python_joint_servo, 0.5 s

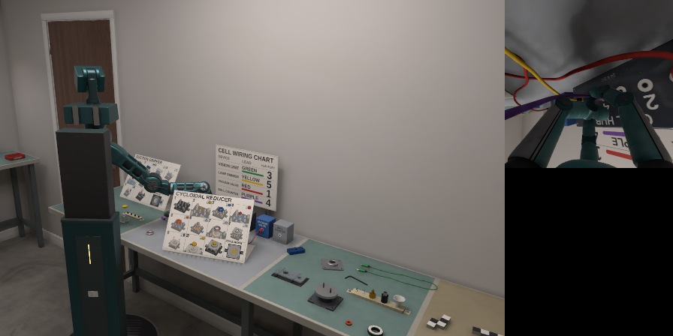R joints 80 40 49 -28 -71 -37, 156 -641 907, 20 -70 -69, 84 -23 49, 13, tips 0 22 125, 10 6 153, -9 5 153. Torso joints 746. Base. Camera -1874 -694 1805, 96 -3 -28, -2 -100 3
arm.servo_j([1.390, 0.692, 0.859, -0.495, -1.242, -0.643])
arm.gripper.move(0.013)
arm.move_thumb(0.000, 0.022, 0.125)
arm.move_index(0.010, 0.006, 0.153)
arm.move_middle(-0.009, 0.005, 0.153)
torso.move(0.746)
base.move(0.000, 0.000, 0.000)

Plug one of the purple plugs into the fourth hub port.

arm.servo_j([1.380, 0.720, 0.798, -0.499, -1.204, -0.619])
arm.gripper.move(0.000)
arm.move_thumb(0.000, 0.022, 0.124)
arm.move_index(0.006, 0.004, 0.151)
arm.move_middle(-0.008, 0.004, 0.151)
